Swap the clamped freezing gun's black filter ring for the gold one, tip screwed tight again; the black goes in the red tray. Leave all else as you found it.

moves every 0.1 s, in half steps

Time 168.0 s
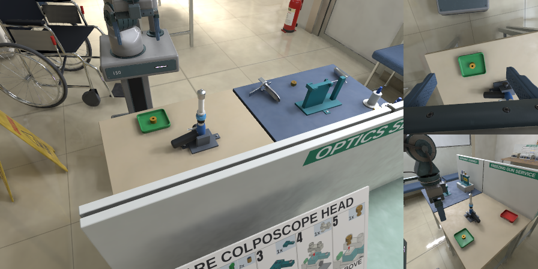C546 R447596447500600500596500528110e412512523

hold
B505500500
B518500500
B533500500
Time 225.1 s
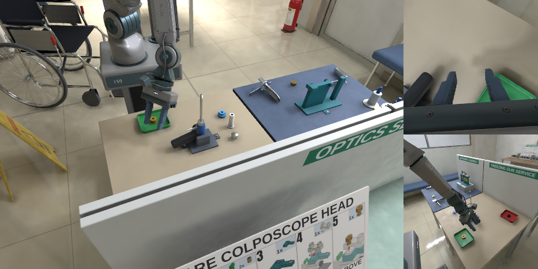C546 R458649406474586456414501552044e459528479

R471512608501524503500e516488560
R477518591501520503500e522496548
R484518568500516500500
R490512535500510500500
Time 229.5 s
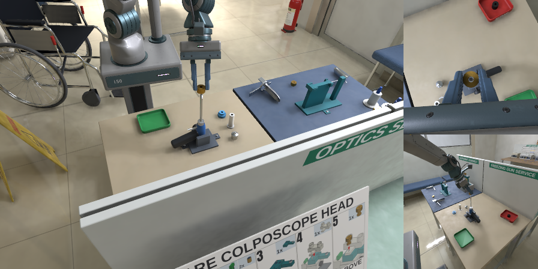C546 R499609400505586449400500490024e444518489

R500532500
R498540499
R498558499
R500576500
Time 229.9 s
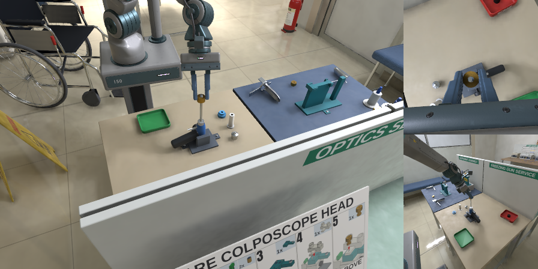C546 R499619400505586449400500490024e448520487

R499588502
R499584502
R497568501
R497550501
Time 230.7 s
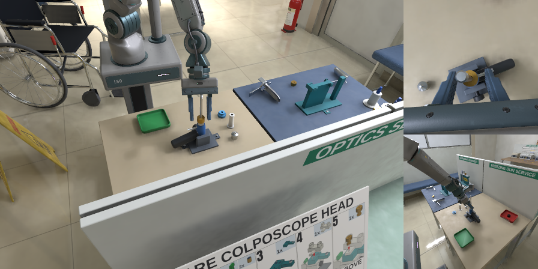C546 R499638400505586448400500491044e460527482

hold
hold
hold
R501502527
R504506553500500500508
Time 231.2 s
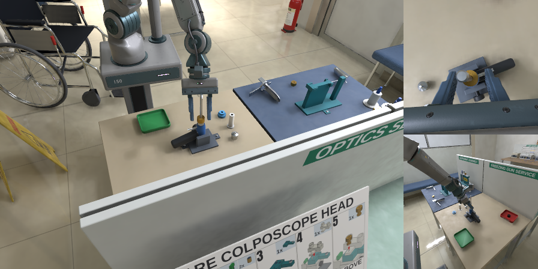C546 R499638401505586449400500491044e460527483

R520516576
R536528579e540508556
R553540576
R560546570
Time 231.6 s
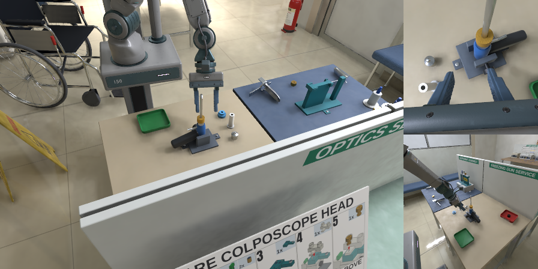C546 R506643417505586449400501491052e467528494

R561546568
R558544569
R546536561
R532526546
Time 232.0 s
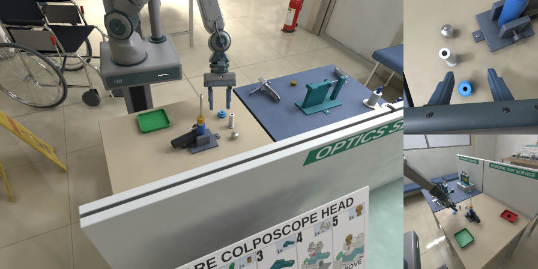C546 R517652431505586449400500491052e478534503

R518514524
hold
hold
hold
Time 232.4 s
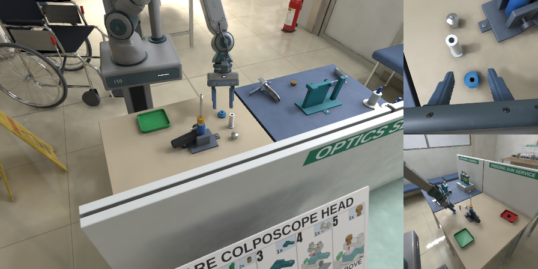C546 R520654434505586449400501491052e480536505

hold
R499522502
R499542502
R499546502
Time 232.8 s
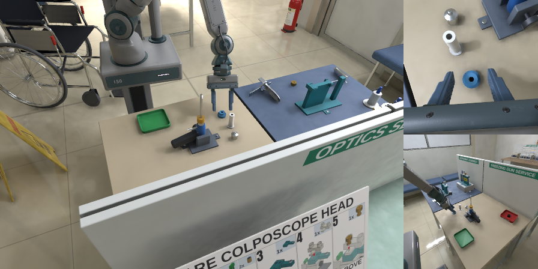C546 R520658434505586449400500491052e483539505

R500534500
R498518499
hold
hold
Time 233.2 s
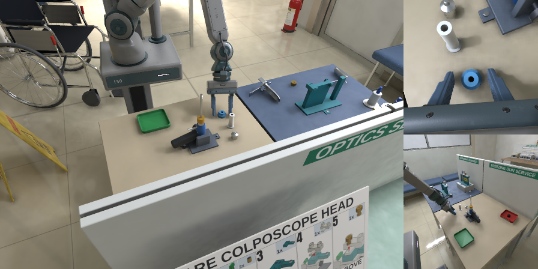C546 R520663434505586449400501491052e486542506

R498500499500500500460
R500500500499500502460
R500500500499500502460
R499500502500500500490
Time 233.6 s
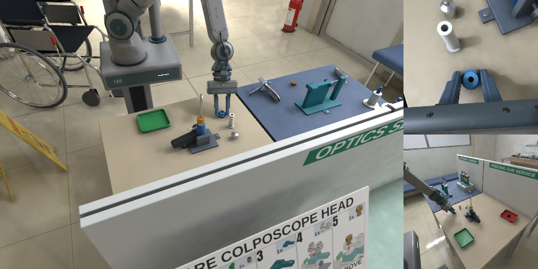C546 R520663434505586448400500491030e486542506

R498500499500500500490
R500500500500500500490
R500500500
hold
hold
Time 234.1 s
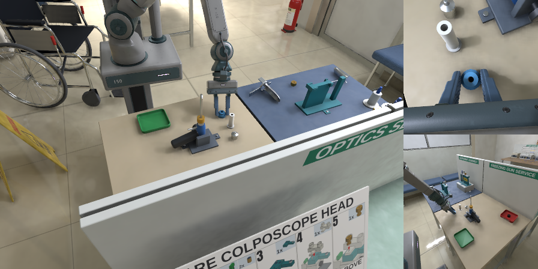C546 R520663434505586448400500491030e486542506

hold
hold
R499470497
R495436491
R489408481e429438478
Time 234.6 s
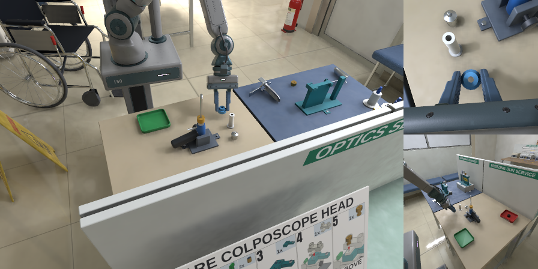C546 R519655433505586448400500491030e482538505

R481400469e420438473
R477396460e416442472
R471396453e418448473
R470398451e422456477
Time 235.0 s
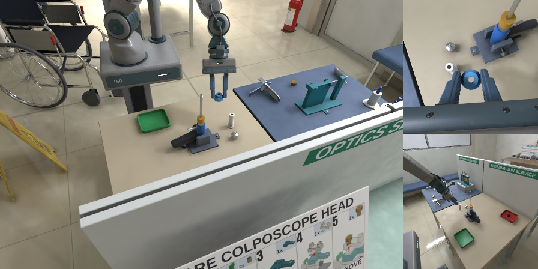C546 R514633425505586448400500491030e465526499

R471400449e427464481
R471400449e433472488
R469404448e441478490
R463418437e453484487
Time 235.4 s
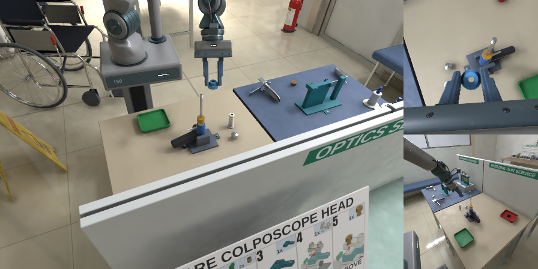C546 R507613414505586448400500491030e450519496

R456438424500500500500e469492481
R457468427
R464490441
R480502467
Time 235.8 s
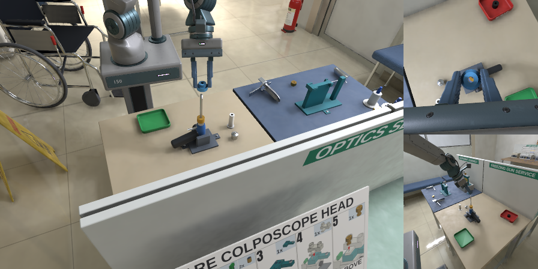C546 R499607400505586449400500491030e446519492

R493502488
hold
hold
R501514498
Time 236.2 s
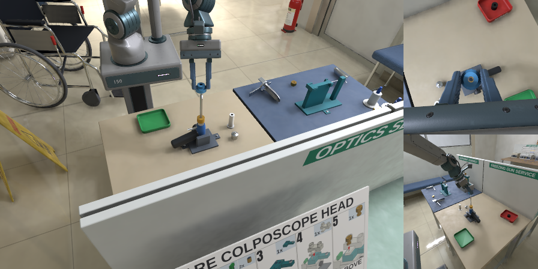C546 R499607400505586448400500491030e446519491

R503528499
R502544501
R499554502
R497574501
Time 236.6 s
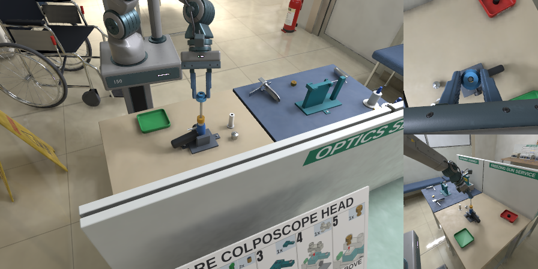C546 R499617400505585448400500491030e450520489

R500590500
R500584500
R497562501
R497536501
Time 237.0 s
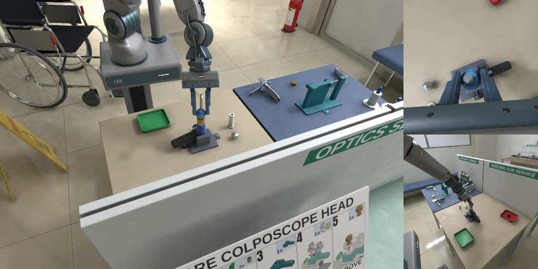C546 R499632400505585448400500491030e458525486

R499518502500500500522
hold
hold
hold
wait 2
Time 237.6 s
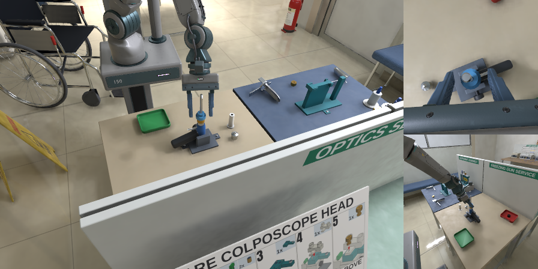C546 R499634400505586448400500491052e460526485

R499478522509500500500e473484505
R500458542520500500492e453474507
R514460555530500503500
R535488556536500504500
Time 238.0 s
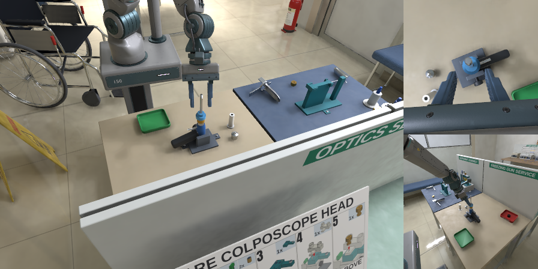C546 R500628407504591459400500491044e453523486

R563530545538500504500
R578562532538500504500
R587578525536500504500
R588574530534500503500
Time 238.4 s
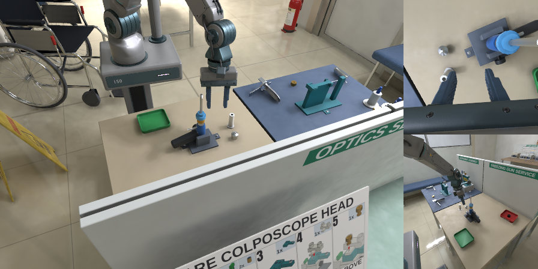C546 R515638415501599484400499491044e462531475

R575556533529500500500
R556538531522500499500
R531518519
hold
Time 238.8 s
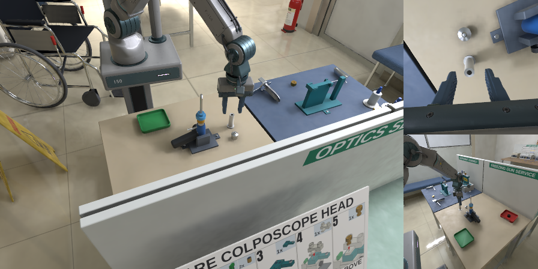C546 R527646420500600500400500491044e469541467

hold
R498500499500500500500
hold
R500506500
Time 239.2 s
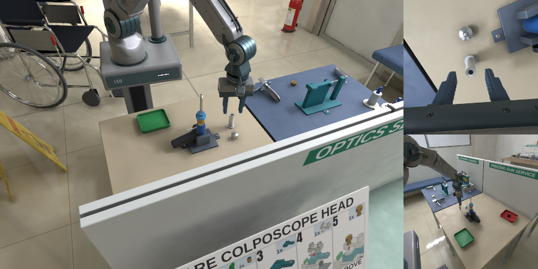C546 R527646421500600500400500491044e470541467

R499528502e513512500
R499550502
R499554502
R500542500
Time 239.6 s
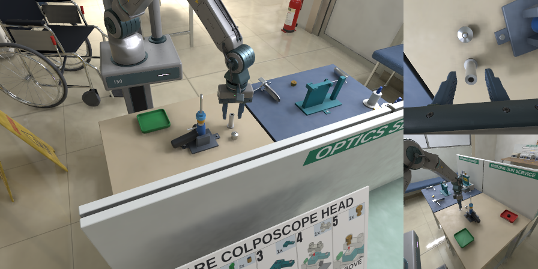C546 R527654421500600500400500490044e472544466

R498524499
hold
hold
R500498500500500500460
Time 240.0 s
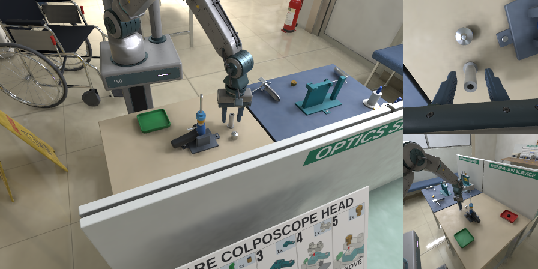C546 R527658421500600500400500491044e473546465

R500500500500500500460
R500500500500500500468
hold
hold
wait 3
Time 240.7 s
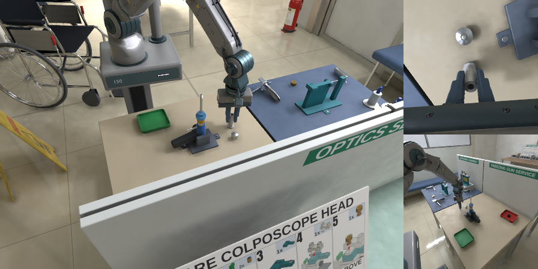C546 R527657421500600500400500491017e473546465

R498470499
R494438495
R484408488
R474398481
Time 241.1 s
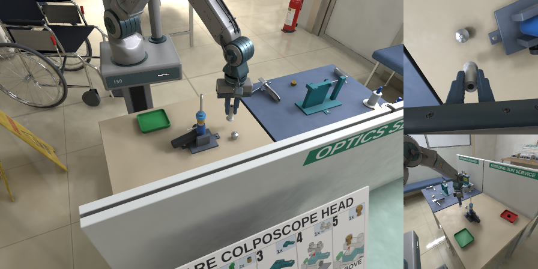C546 R525644419500600500400500491017e469541467

R465394475e458458520
R460396472
R458398472
R457398469
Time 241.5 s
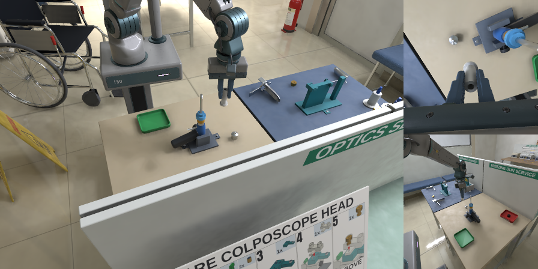C546 R516622413500600500400500491017e460532471

R457398469
R457400469
R450404465
R445412461
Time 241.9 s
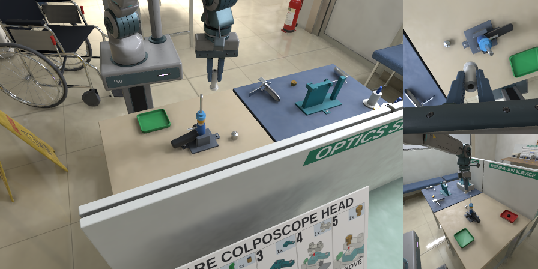C546 R506602407500600500400500491017e452527472

R447434462
R455458468
R472480480
hold
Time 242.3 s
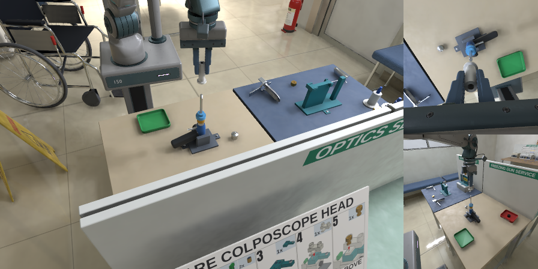C546 R499594401500600500400500491017e447526471

hold
hold
hold
R500526500
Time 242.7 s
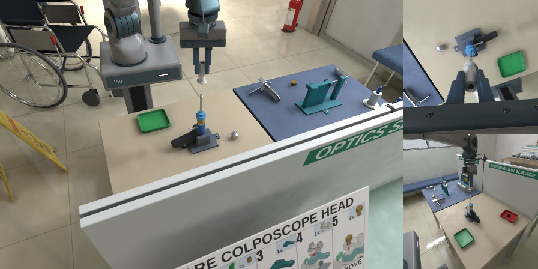C546 R499594401500600500400500491017e447526471

R500550500e510504498
R500556500
R500544500
R497538501
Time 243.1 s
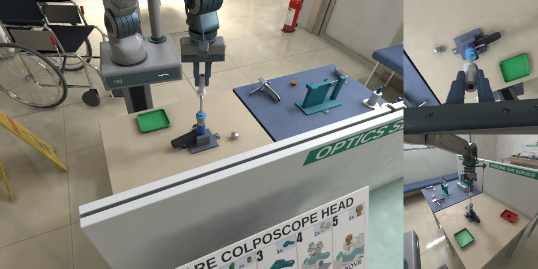C546 R499605401500600500400500491017e449527470

R497540501
R500556500
R500574500
R500572500
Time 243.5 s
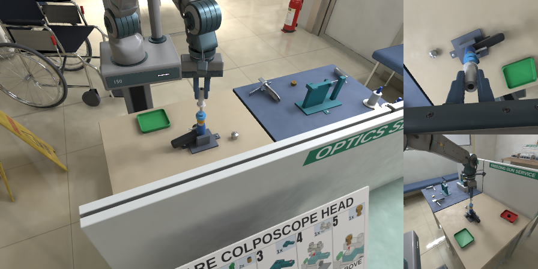C546 R499618401500600500400500491017e450529468

R500554500
R499530502
R500516500500500500527
hold
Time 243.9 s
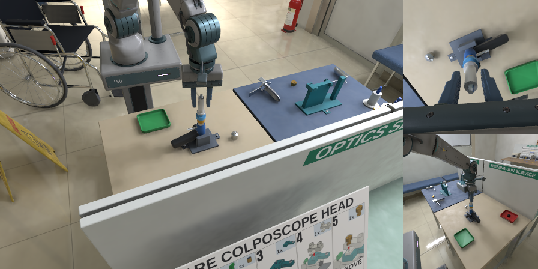C546 R499624401500600500400500491043e451531466

hold
hold
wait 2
R496496531
R499494559
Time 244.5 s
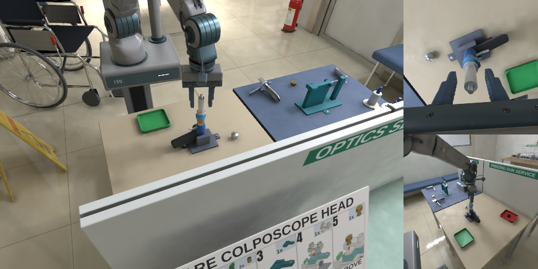C546 R499624403500600500400500491044e451530467

R525500569
R558514551e528502520
R586528514e555530491
R600534480
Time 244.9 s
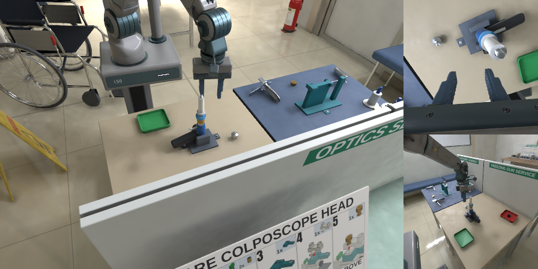C546 R509626413500600500400500490044e456530471

R601546463
R593556466
R566578476
R537596487
